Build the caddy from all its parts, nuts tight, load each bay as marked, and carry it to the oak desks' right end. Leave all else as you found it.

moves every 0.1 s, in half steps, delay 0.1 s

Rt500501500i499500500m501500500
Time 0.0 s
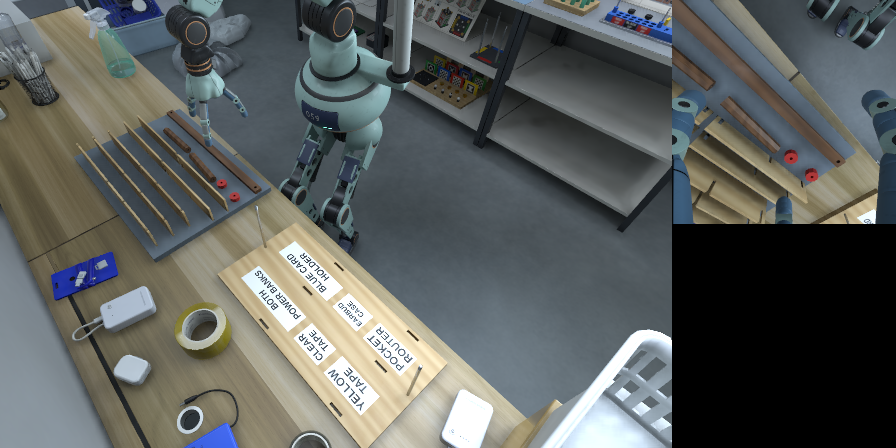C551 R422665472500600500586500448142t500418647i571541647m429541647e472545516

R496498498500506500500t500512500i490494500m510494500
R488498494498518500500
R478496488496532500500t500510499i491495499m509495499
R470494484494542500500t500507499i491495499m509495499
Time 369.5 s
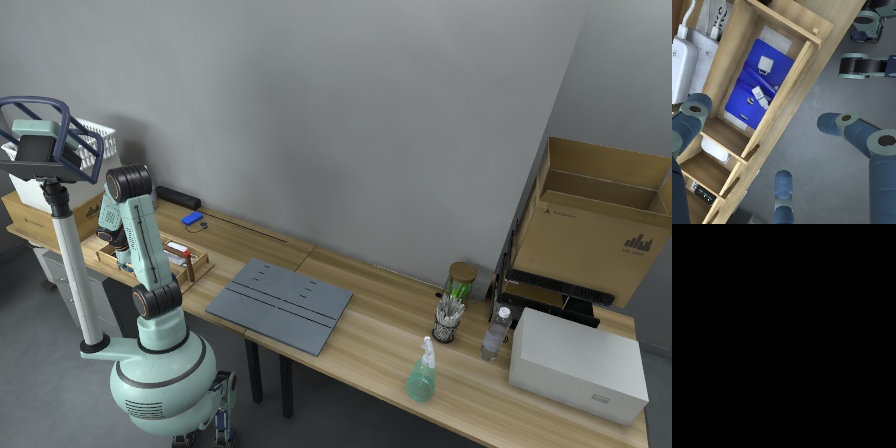C536 R316796567514597522453526416085t500435648i537522647m462522647e354668521

R495488517502536505500t500520499m497502500
R493484521504548506500t500513499
R493482525504558506500t500502500i496498500m504497500
R493480527504564506500t500512499i482490496m518490496
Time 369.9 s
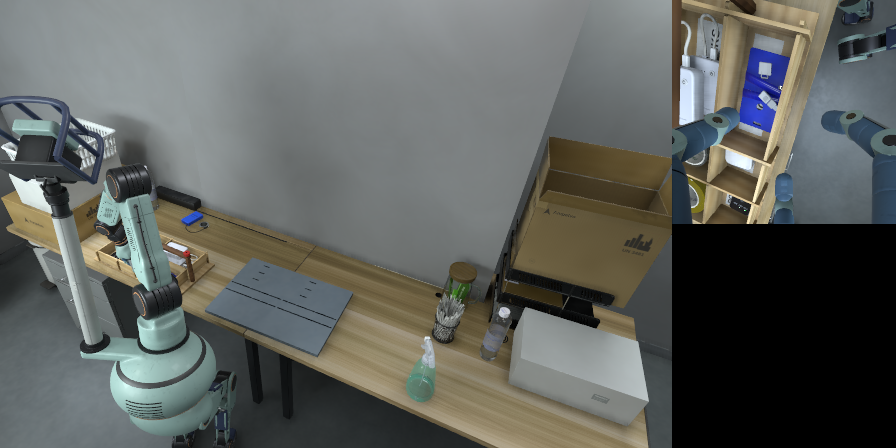C536 R315793571516597519428525436077t500450647i539523647m461522647e353669523

R492478529506566507500t500504500i496498500m504498500
R492478529506566507500i505503501m495503501
R492478529505566509500
R491478531503568508500i507504500
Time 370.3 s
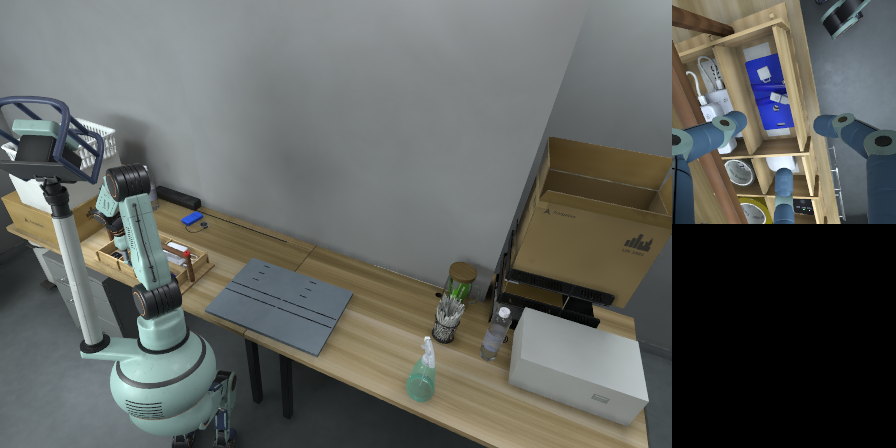C536 R314788577519597514405522479071t500454647i537521647m463521647e352670525

R491478531503568508500m497502500
R493480532506566507500
R490480537506566507500
R489484545505566509500
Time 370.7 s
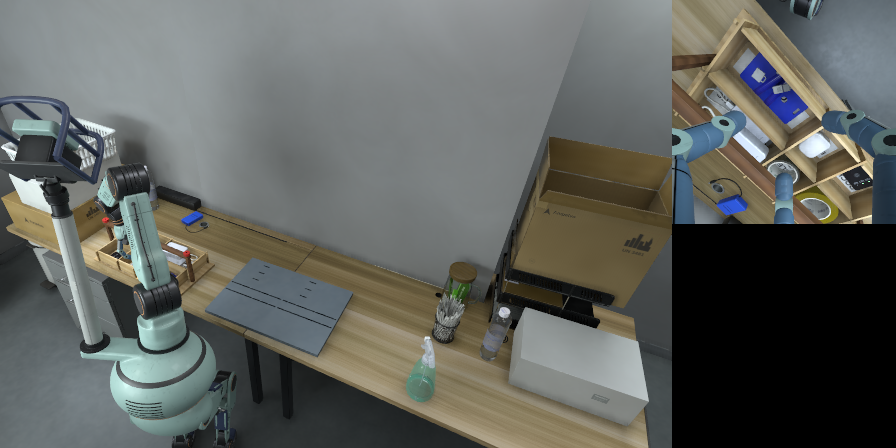C536 R312783584519598507406516529076t500454647i540523646m460523647e350671529

R489490550505568509500
R492496549504568506500
R491500546506568507500
R490502544505566509500
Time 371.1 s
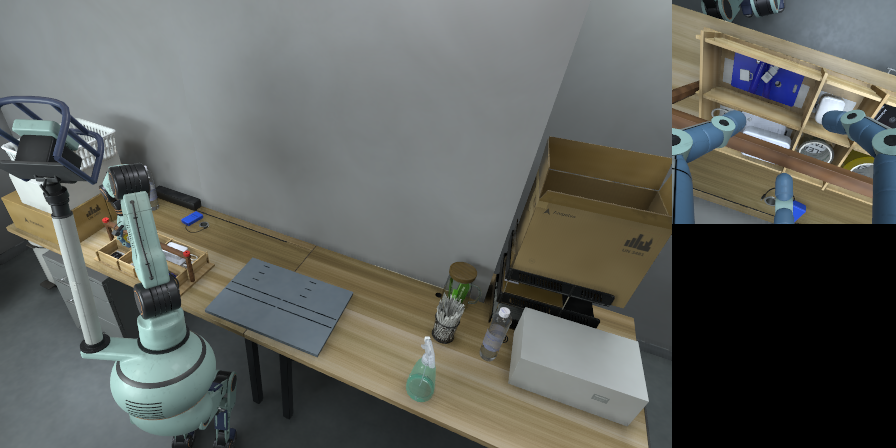C536 R309782595515599501431510572076t500454647i540523646m460523647e347675535

R491500542505566509500
R492500543506568507500
R494502539506568507500
R494504534505566509500
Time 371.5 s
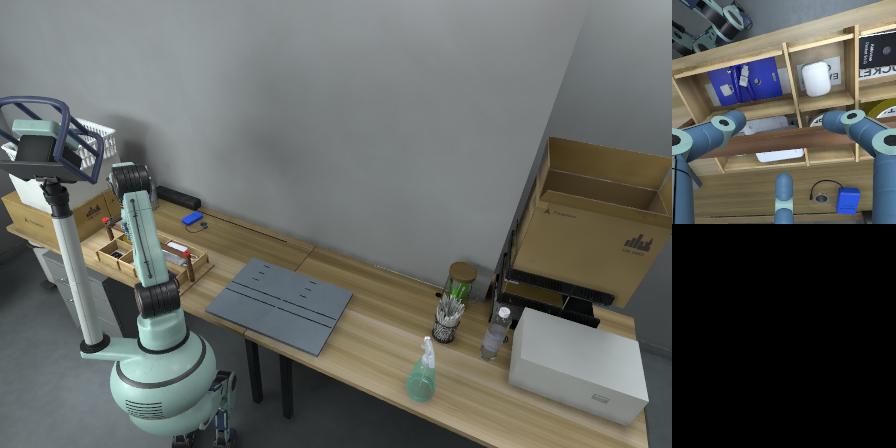C536 R307783604509600498481504598076t500454647i540523646m460523647e346679541

R494506530505566509500
R494506528505566509500
R497506523504558506500
R497508516504552506500
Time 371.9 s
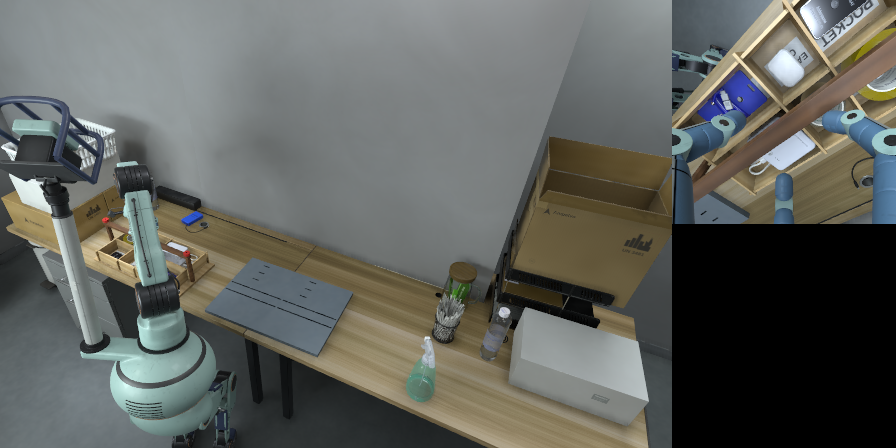C536 R306784610503600498527501596076t500454647i540523646m460523647e346681544

R497506512505542504500
R499504508503530503500
R500502504501514503500
hold
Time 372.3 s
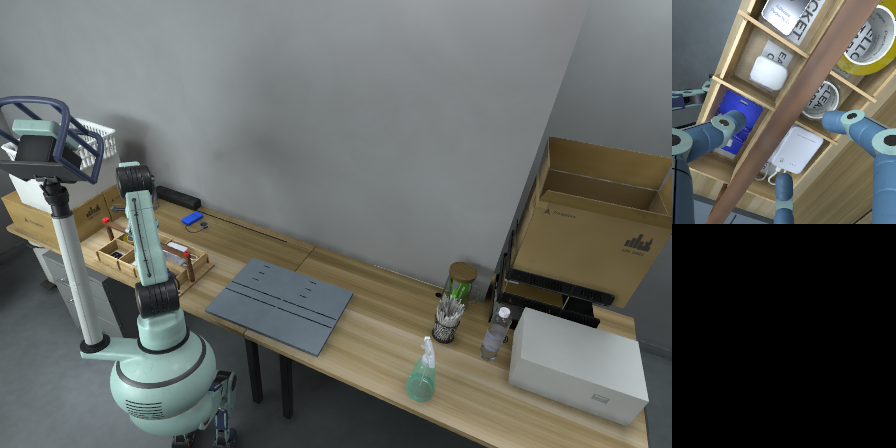C536 R306785611500600500544500590076t500454647i540523646m460523647e346681545

R500500500500500500500
hold
R500502500
R501516498
R501530498
R502540501
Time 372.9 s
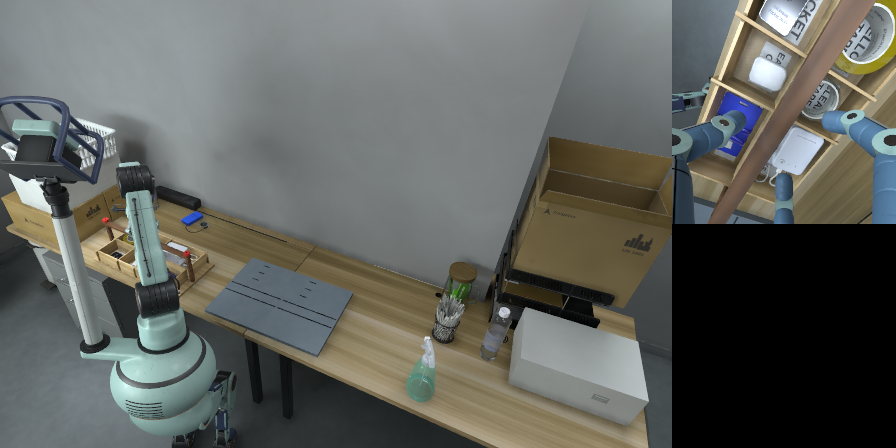C536 R306787611500600500544500590076t500454647i540523646m460523647e345682546

R502542501
R501538498
R500530496
R500518496
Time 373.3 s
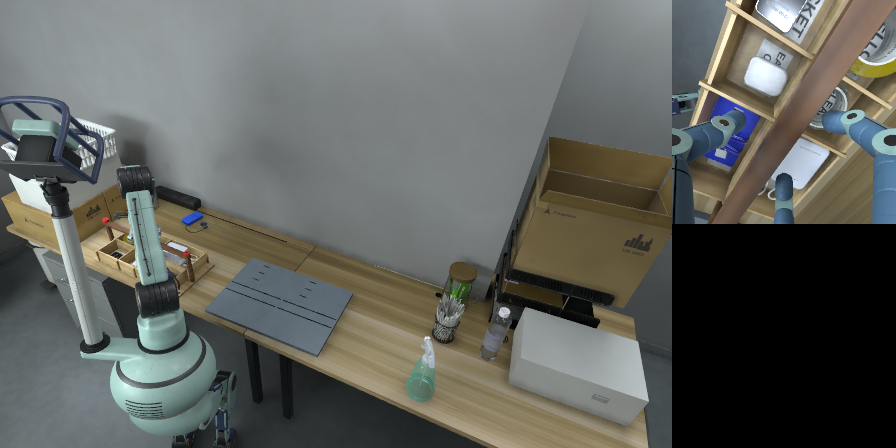C536 R306796611500600499544500590076t500454647i540523646m460523647e344685549

hold
hold
hold
Rt500505500i496497500m504497500
hold
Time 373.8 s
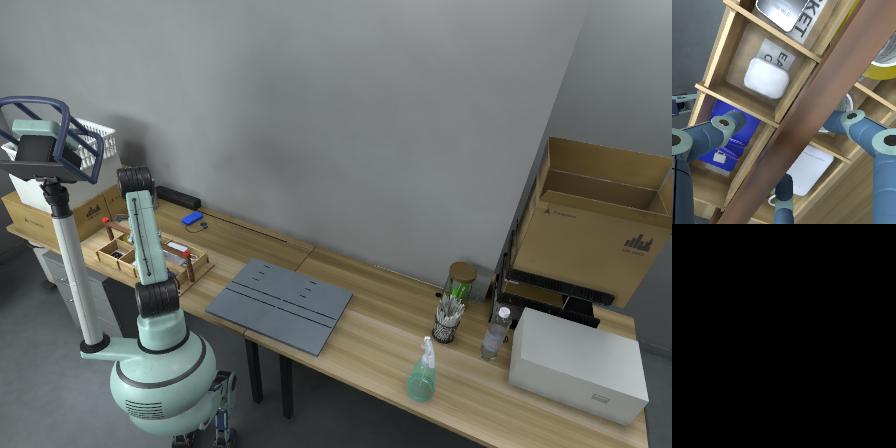C536 R306797611500600500544500590072t500456647i538522646m462522647e344685549

Rt500505500i496498500m504497500
Rt500505500i496498500m505497500
Rt500505500i496498500m505497500
Rt500505500i496498500m505497500
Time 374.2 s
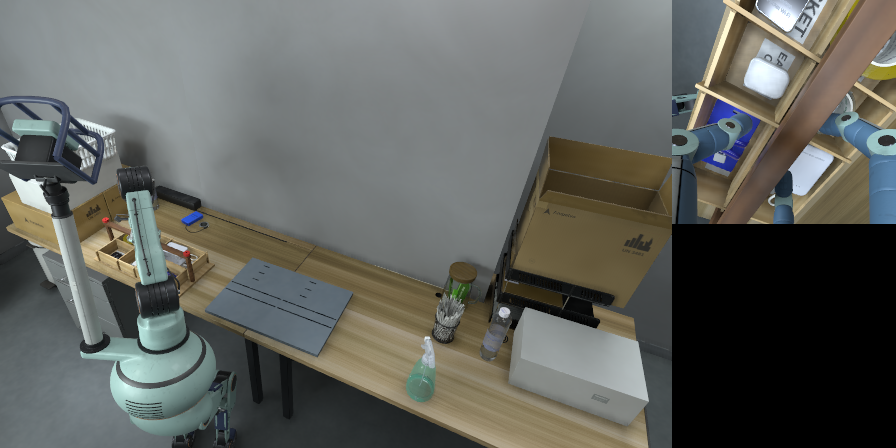C536 R306797611500600500544500590060t500462647i534520646m467519647e344685549

Rt500505500i496498500m505497500
Rt500505500i496498500m505497500
Rt500505500i496498500m505497500
Rt500505500i496498500m505497500
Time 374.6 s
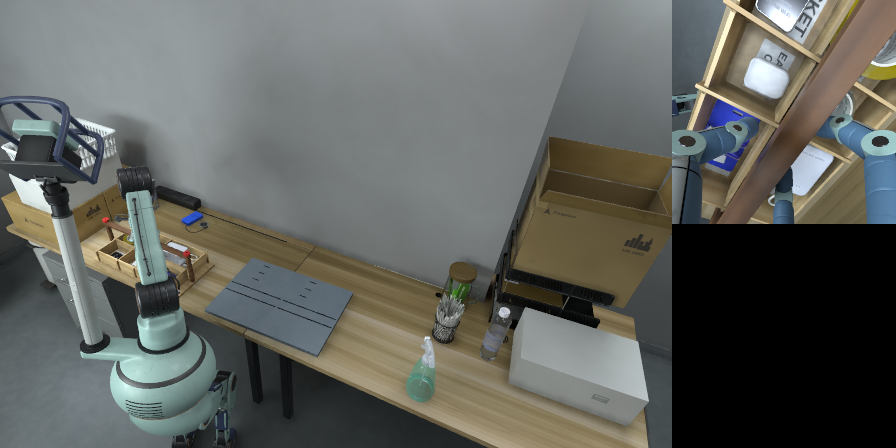C536 R306797611500600500544500590048t500469647i529517646m473515647e344685549

Rt500505500i496498500m505497500
Rt500505500i496498500m505497500
Rt500505500i496498500m505497500
Rt500505500i496497500m505497500
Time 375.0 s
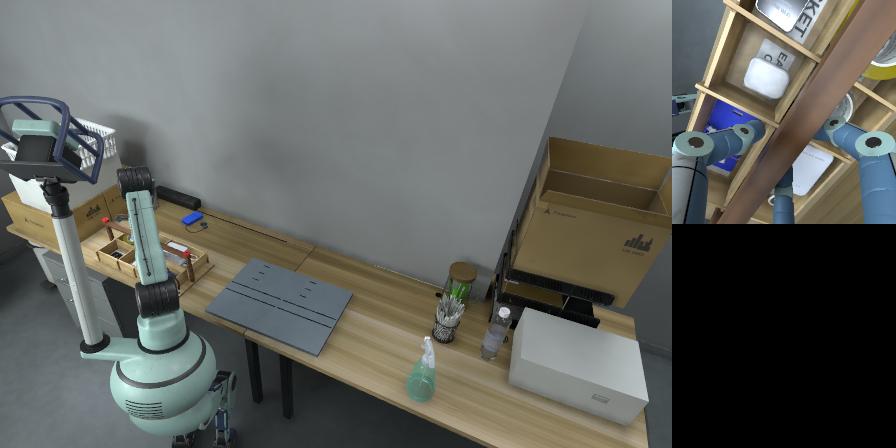C536 R306797611500600500544500590036t500475647i525515646m479512647e344685549

Rt500505500i496497500m505497499
Rt500505500i496497500m505497499
Rt500505500i496498500m505497500
Rt500505500i496498500m504498500
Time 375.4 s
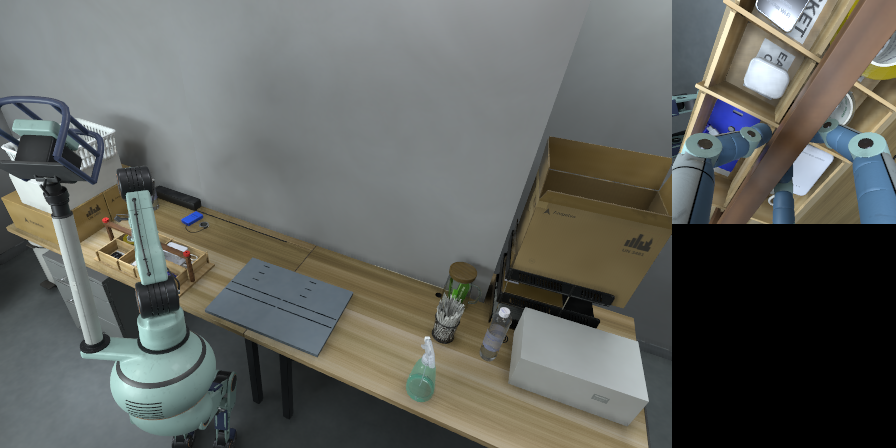C536 R306797611500600500544500590026t500480647i521512646m484509646e344685549

Rt500505500i496498500m504498500
Rt500505500i496498500m505498500
Rt500501500i496498500m504498500
Rt500499500i496498500m504498500
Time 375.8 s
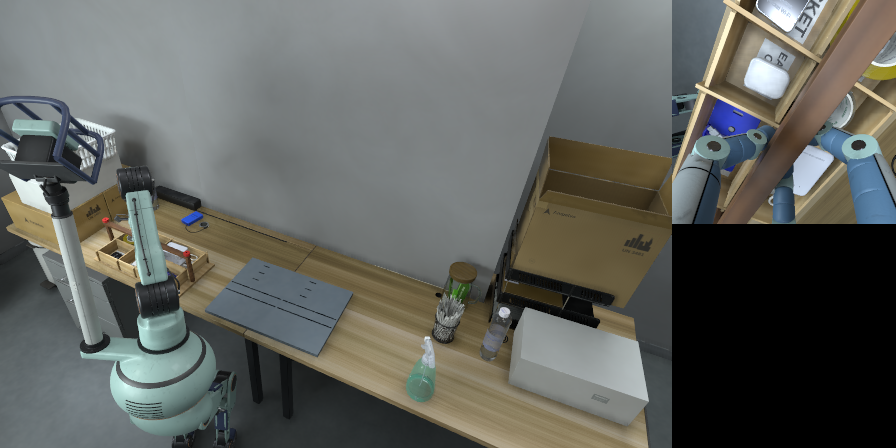C536 R306797610500600500544500590016t500484647i517510646m488507647e344685549

R499500502i496497500m505497500
Ri496497500
Ri496497500m505497499
Ri496498500m505496499
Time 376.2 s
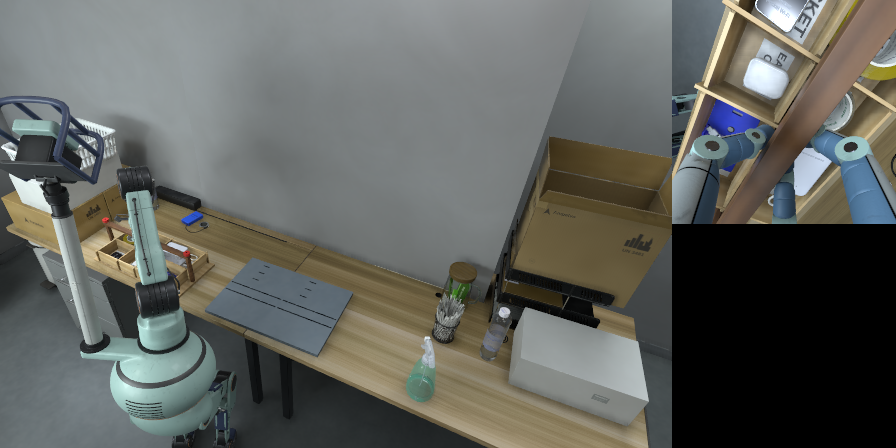C536 R306797611500600500544500590011t500482647i512507647m492505647e344685549

Ri495498500
Ri495498500
Ri495497500m501498499
Ri495497499
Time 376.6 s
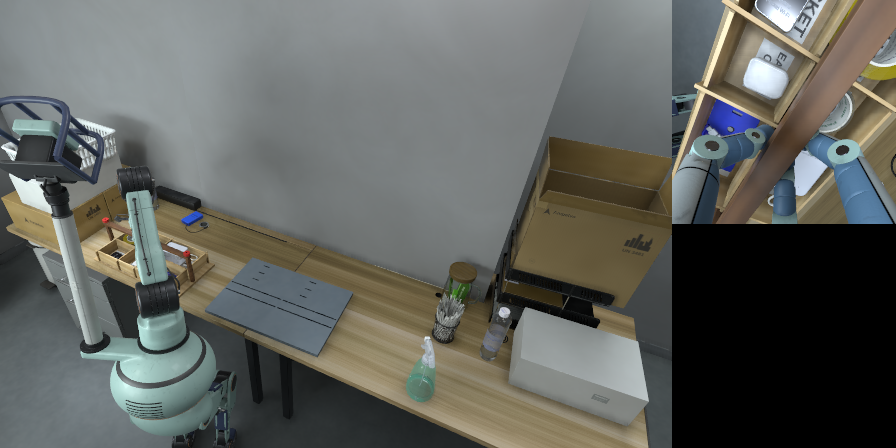C536 R306797611500600500544500590007t500482647i508505648m494505648e344685549

Rt500508497i491495495m510493494
Rt500520490i478487482m525485481
Rt500529481i467480467m536479465
Rt500530479i466480464m536478461
Ri466481466m536479463
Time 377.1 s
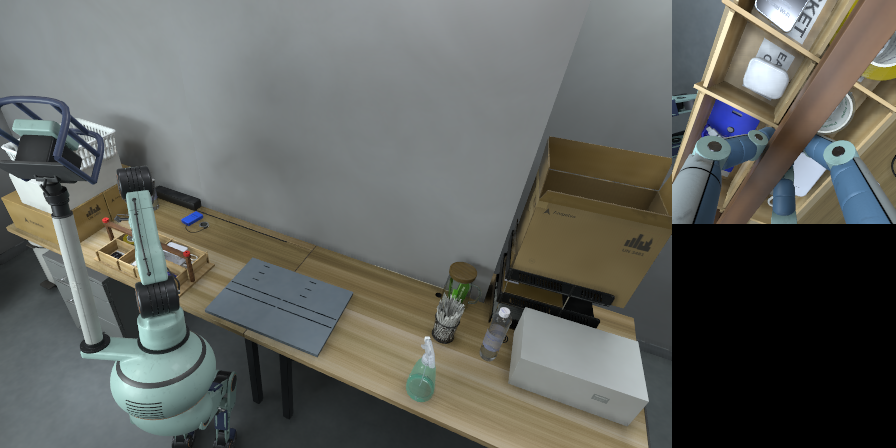C536 R306797611500600500544500590000t500487645i505502645m496502645e344685549

Rt500528481
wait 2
R501488503
R504482506
R506476511
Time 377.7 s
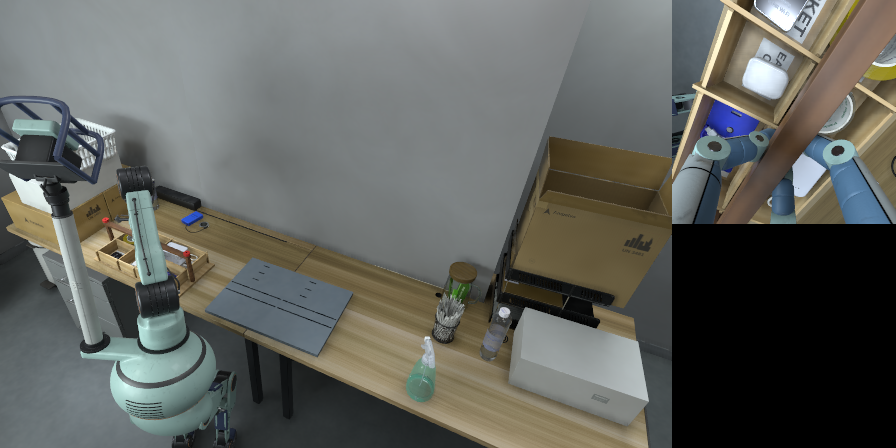C536 R306797611501600500544500590000t500487645i505501644m496501645e344685549

R508474512
R508474512
R507460514
R507458514
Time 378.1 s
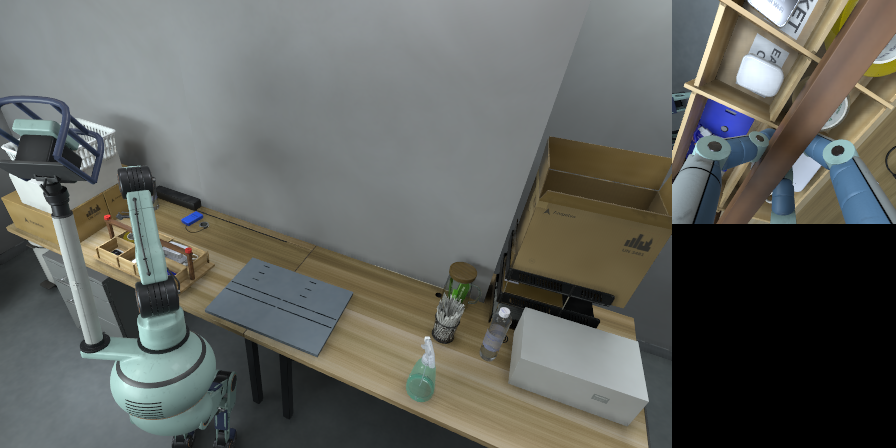C536 R308795614500600500544500590000t500488645i505501644m496501645e345685550

R508462512
R508468512
R508462512
R508452506
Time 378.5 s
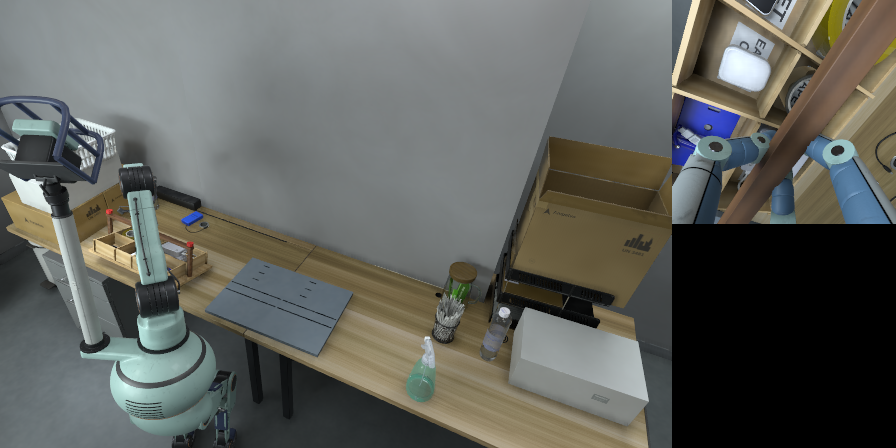C536 R309789617500600500544500590000t500489644i505501644m496501645e346684549

R512442497
R525436487499502502500
R542434483499504502500
R554432482498506499500
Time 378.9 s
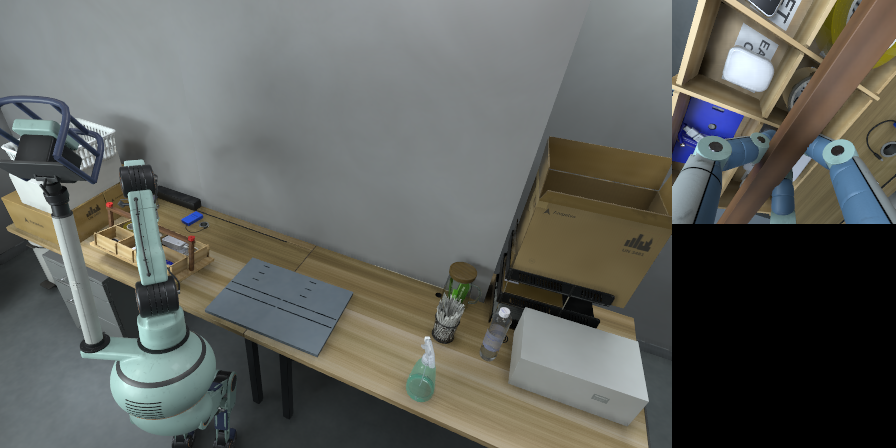C536 R314778616500600500545500589000t500489644i506501644m496501645e350680544

R558430482498506499500
R559430480500506500500
R559430480500506500500
R557430479497506501500
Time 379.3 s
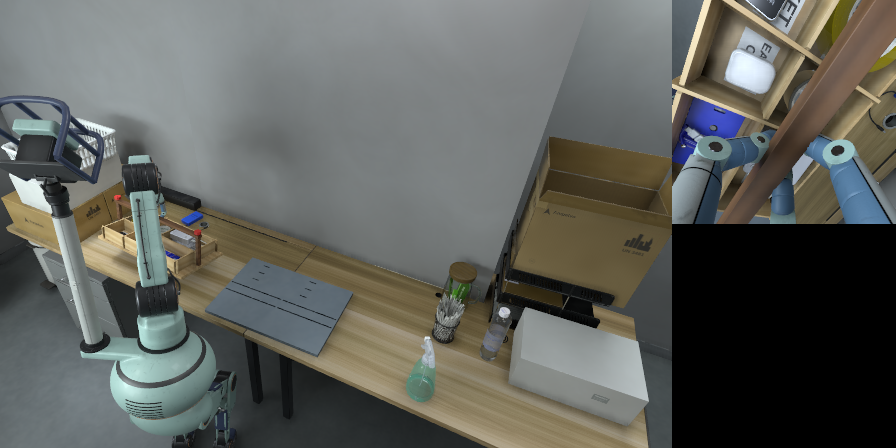C536 R327766612500600501549499587000t500489644i505501644m496501645e357673535

R556430481497506501500
R556428481
R557430479500504500500
R557430479500506500500
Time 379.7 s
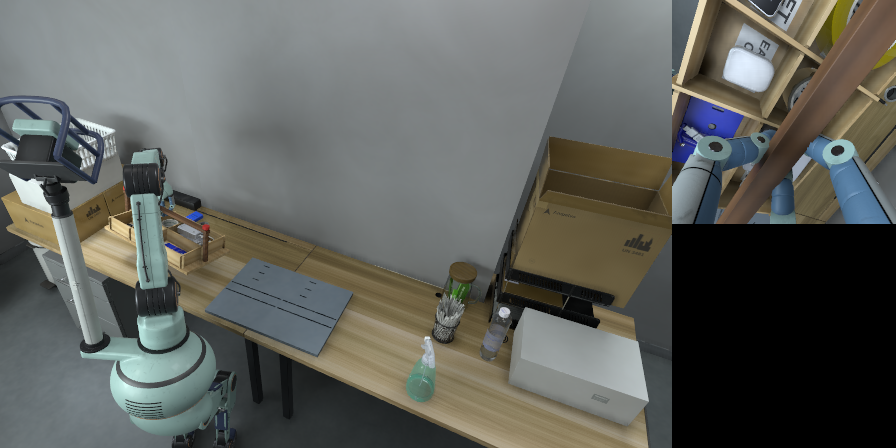C536 R338755609500600500552500586000t500489644i505501644m496501645e362669526

R556430481498506499500
R556430481498506499500
R558430482498506499500
R558430482498506499500
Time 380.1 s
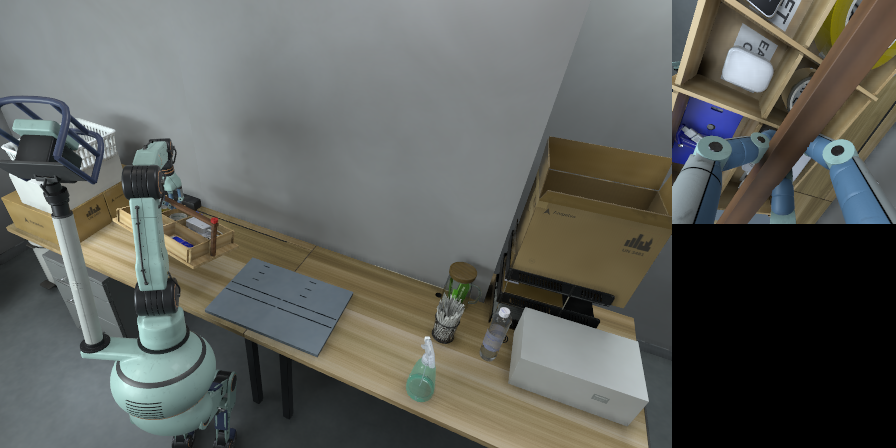C536 R352741605500600500556500583000t500489644i505501644m496501645e365666518

R556430481500506500500
R555430478500506500500
R557430479498506499500
R556432481498506499500
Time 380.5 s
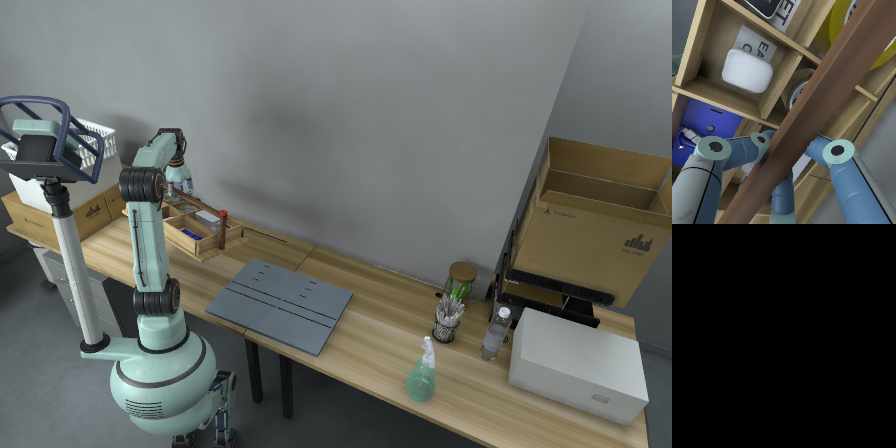C536 R364728601500600500560500580000t500489644i505501644m496501645e367665513

R558434482498506499500
R564446478
R569462476499504502500
R575476473499506502500
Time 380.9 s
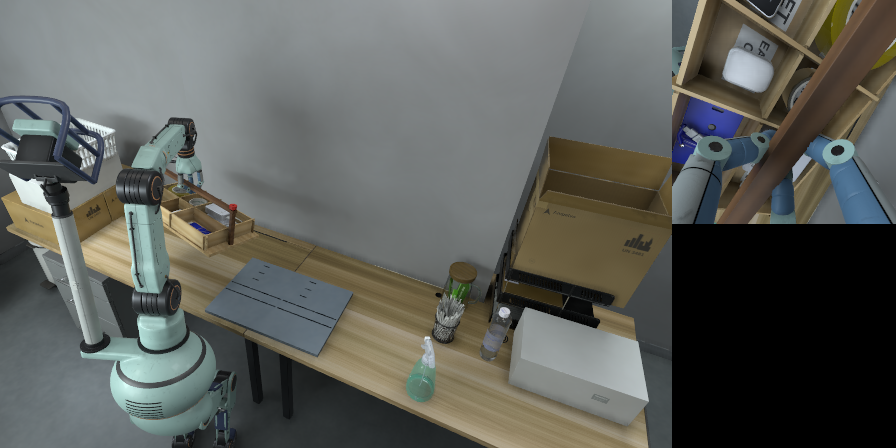C536 R378719596500600500562500578000t500489644i505501644m496501645e367664509

R577486474498506499500
R577490474498504499500
R579490473498506499500
R579488473
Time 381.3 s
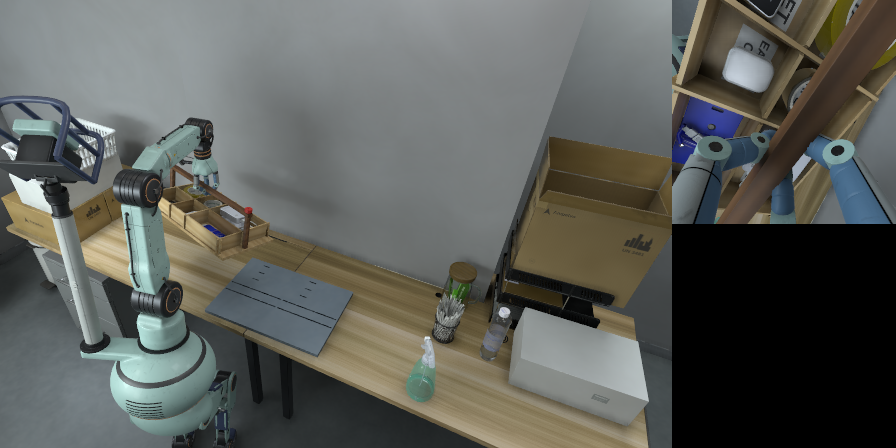C536 R393719592499600500565500576000t500489644i505501644m496501645e366664508

R577488472500506500500
R577488474500506500500
R577486474498506499500
R577486474498506499500
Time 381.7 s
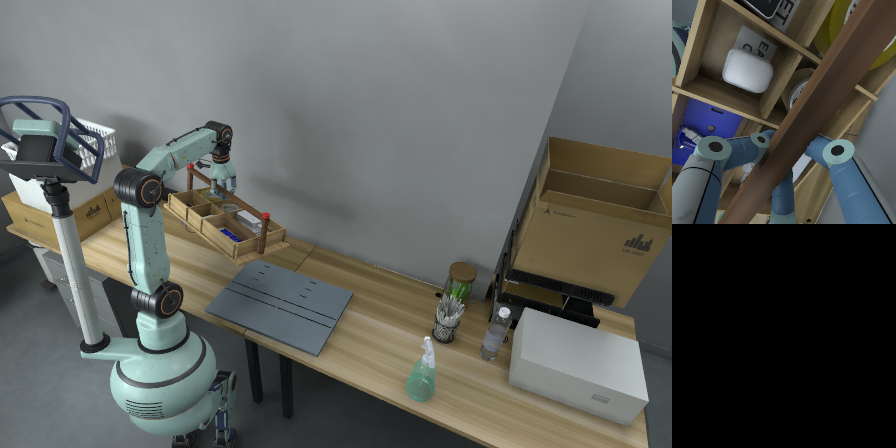C536 R410719586499600500568500573000t500489644i505501644m496501645e368664511

R577486472498506499500
R577488472498506499500
R577488474499506497500
R577488474500506500500
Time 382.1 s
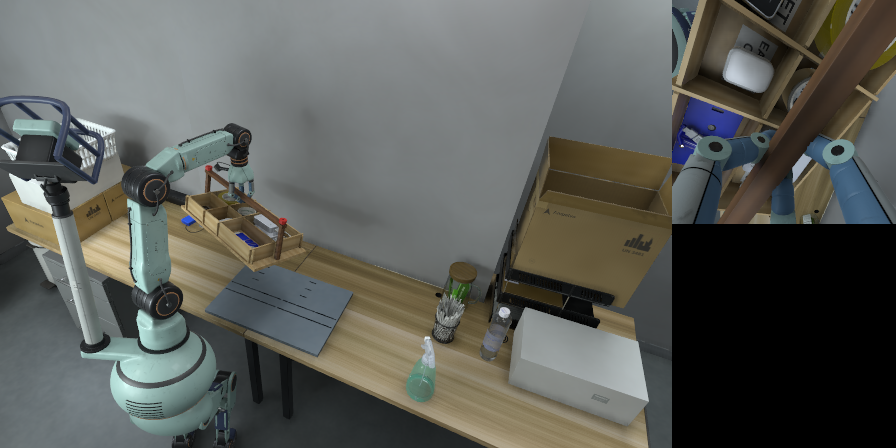C536 R427719581500600500572500570000t500489644i505501644m496501645e372665515

R577486474500508500500
R577486474498510499500
R571486476498510499500
R557486479500510500500
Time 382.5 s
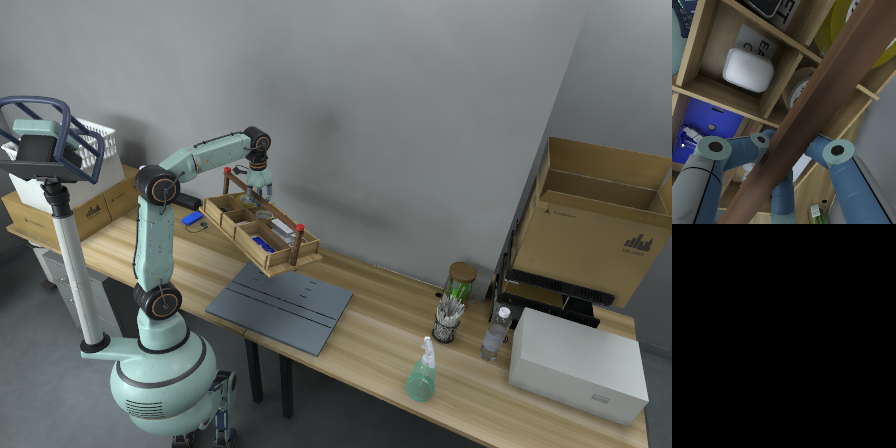C536 R446719575500600500576500565000t500489644i505501644m496501645e379668519

R542488483500508500500
R522488490
hold
hold
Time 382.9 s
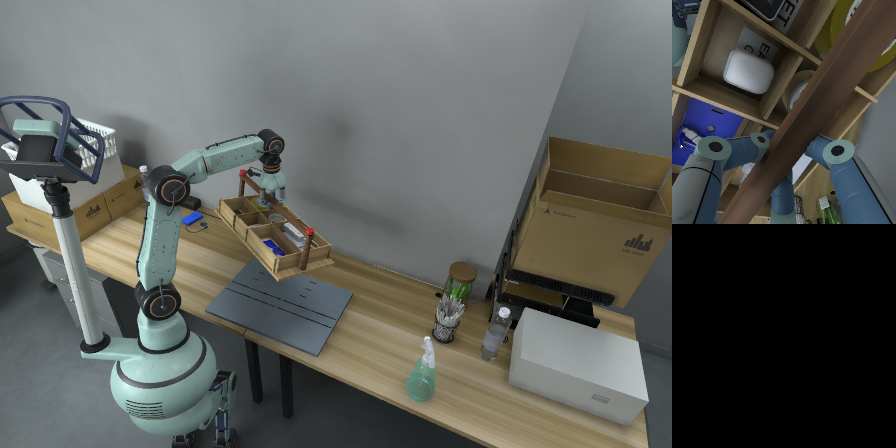C536 R453719573500600500579500562000t500489644i505501644m496501645e383668520

hold
hold
hold
hold
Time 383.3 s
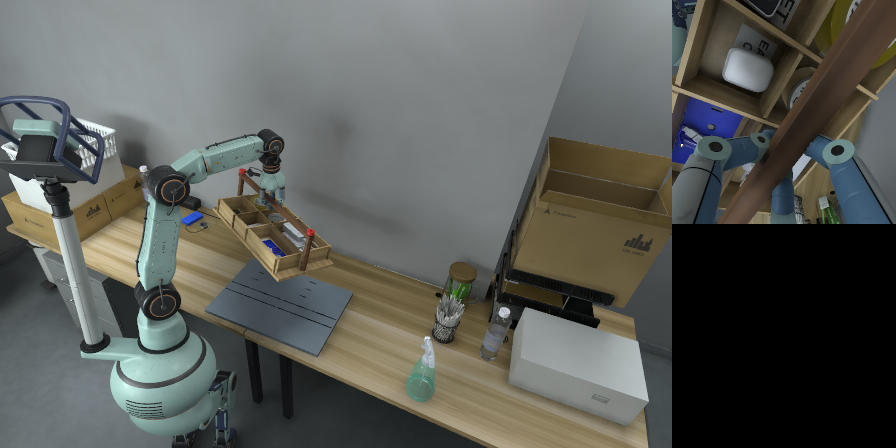C536 R452719573500600500578500562000t500489644i505501644m496501645e383668520

R495488496
hold
hold
hold
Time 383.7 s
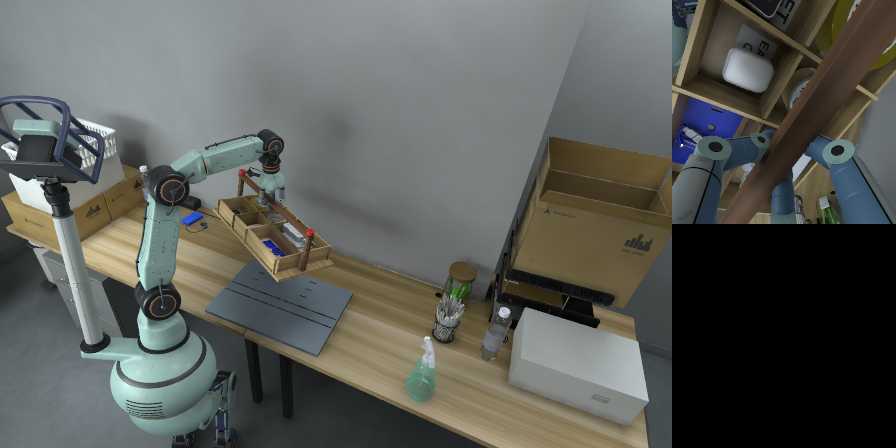C536 R452720573500600500578500562000t500489644i505501644m496501645e382668520

hold
hold
hold
hold
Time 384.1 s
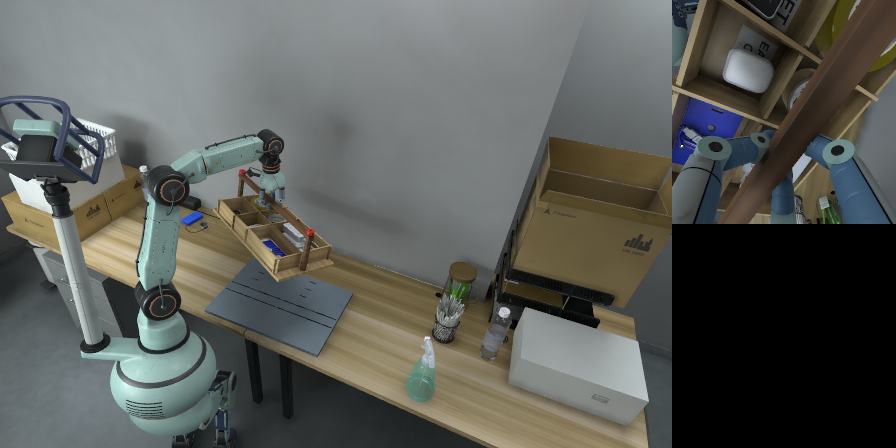C536 R452720573500600500578500562000t500489644i505501644m496501645e382668520

hold
B499498500
B498495500
B497493500
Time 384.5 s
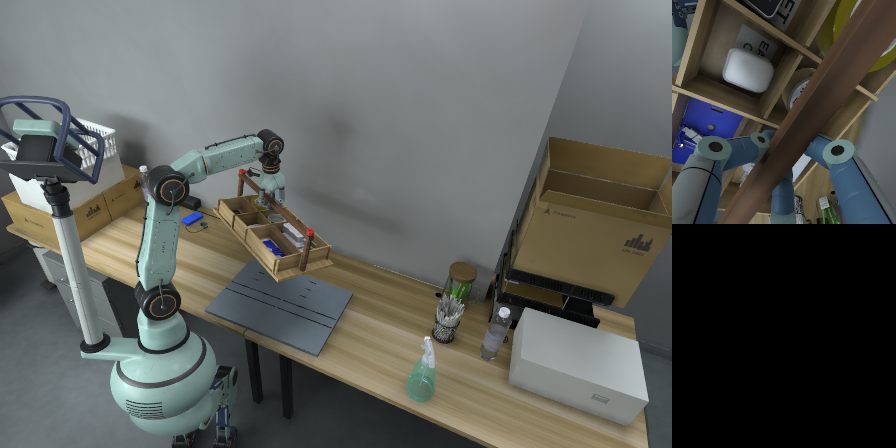C536 R452719573500600500578500562000t500489644i505501644m496501645e383668520

B496492500
B495490500
B494488500
B494487500
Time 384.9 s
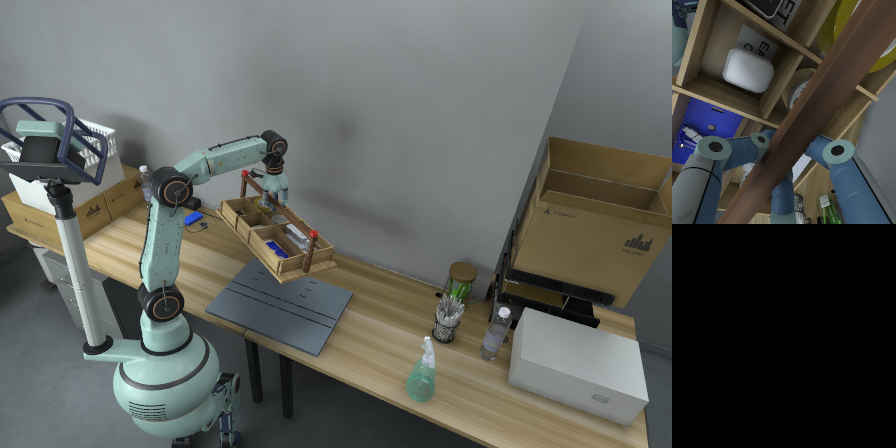C536 R457719570500600500578500562000t500489644i505501644m496501645e387668517

B493485500
B492483500
B491482500
B491480500
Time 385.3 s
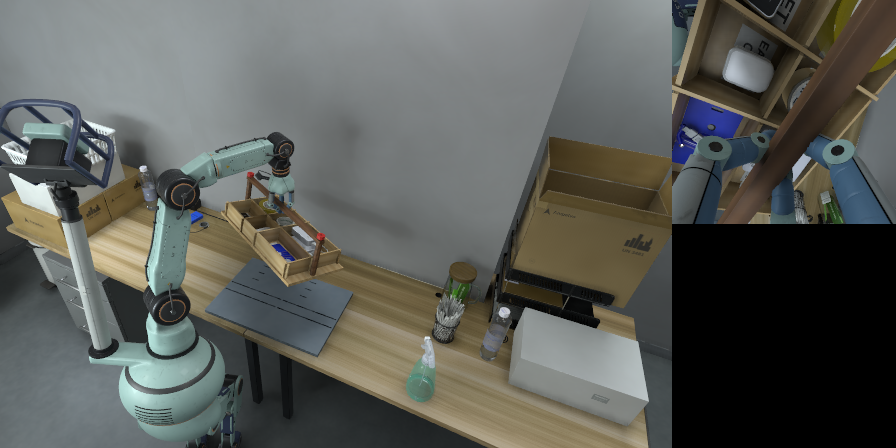C536 R464720567500600500578500562000t500489644i505501644m496501645e394668514

B490478500
B489476500
B488475500
B487474500
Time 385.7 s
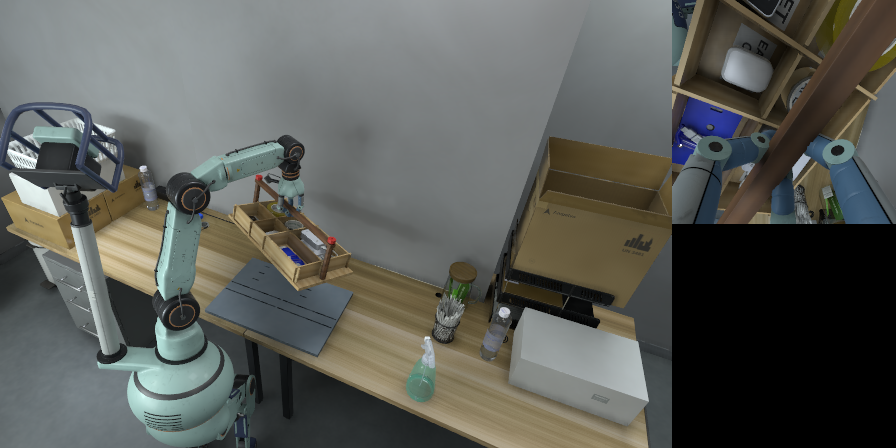C536 R474720561500600500578500562000t500489644i505501644m496501645e404668509

B487473500
B486471500
B486470500
B485468500
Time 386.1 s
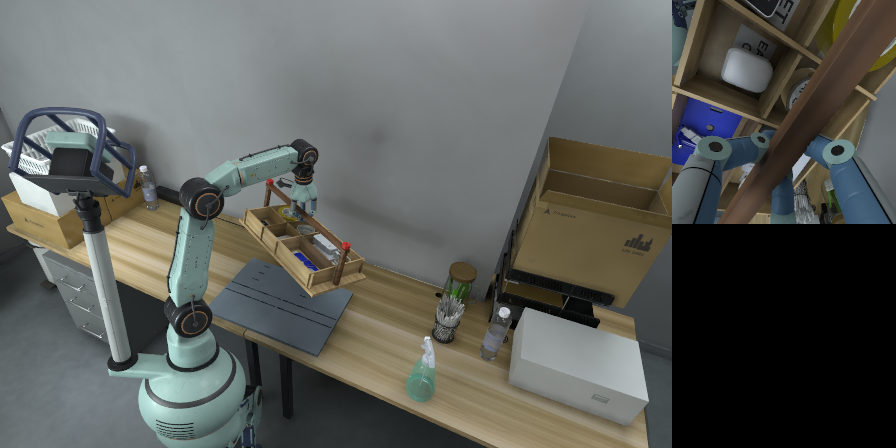C536 R484719556500600500578500562000t500489644i505501644m496501645e416668502

B485467500
B484466500
B484466499
B483464499
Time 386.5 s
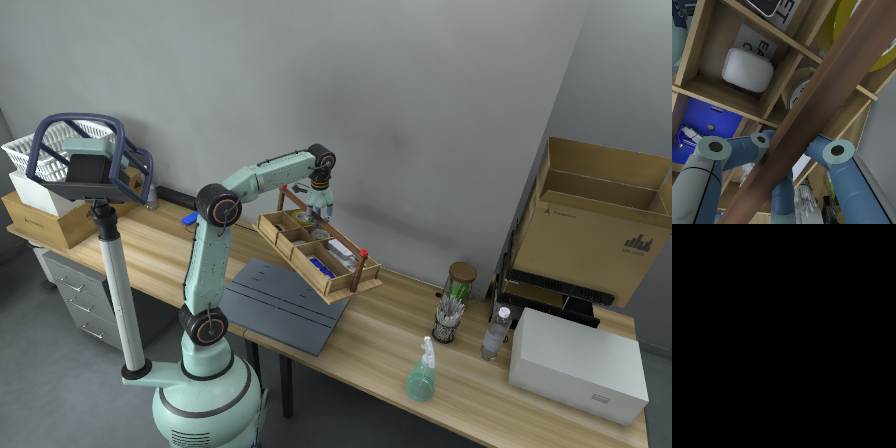C536 R498720548500600500578500562000t500489644i505501644m496501645e430668494

B482463500
B482463500
B482462500
B482461500
